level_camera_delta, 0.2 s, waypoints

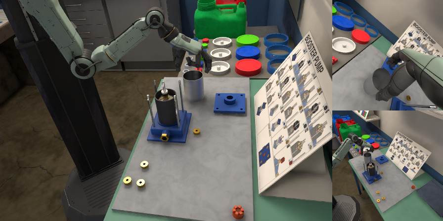R 37 592 1032, 0 100 0, 98 0 -19, 102, tips 19 -5 149, 31 117 150, 9 116 150, -13 48 79. Base. Camera 1548, -8 61 79, 99 13 0

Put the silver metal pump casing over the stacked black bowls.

R499517499500500500499t500501500i499500500m500500500r500501499 B500500500
